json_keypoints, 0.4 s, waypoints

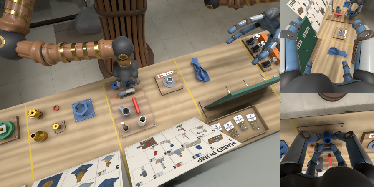R 515 -1 74, 0 0 -100, 60 80 0, 41, tips 0 -30 179, 30 0 179, 0 30 179, -30 0 179. L 501 540 280, 44 -68 -59, -43 -73 53, 195, tips 0 110 179, 110 0 179, 0 -110 179, -110 0 179. Camera 855 15 816, -32 6 -95, 11 99 3
{"right": {"points": [515.3, -0.5, 193.6, 496.9, -25.1, 73.6, 533.4, 23.7, 73.5], "thumb": [0.0, -30.4, 179.1], "index": [30.1, 0.0, 178.6], "middle": [0.0, 30.1, 178.6], "ring": [-30.1, 0.0, 178.6]}, "left": {"points": [448.1, 621.5, 350.1, 454.7, 461.0, 336.4, 547.2, 619.1, 223.0], "thumb": [0.0, 109.7, 178.8], "index": [109.9, 0.0, 178.8], "middle": [0.0, -109.8, 178.8], "ring": [-109.8, 0.0, 178.8]}}

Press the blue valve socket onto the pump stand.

{"right": {"points": [515.4, -0.5, 179.0, 497.5, -24.8, 59.0, 533.6, 23.6, 59.0], "thumb": [0.0, -29.0, 179.1], "index": [29.3, 0.0, 178.7], "middle": [0.0, 29.3, 178.7], "ring": [-29.3, 0.0, 178.7]}, "left": {"points": [448.0, 621.6, 350.1, 454.7, 461.1, 336.4, 547.2, 619.2, 222.9]}}
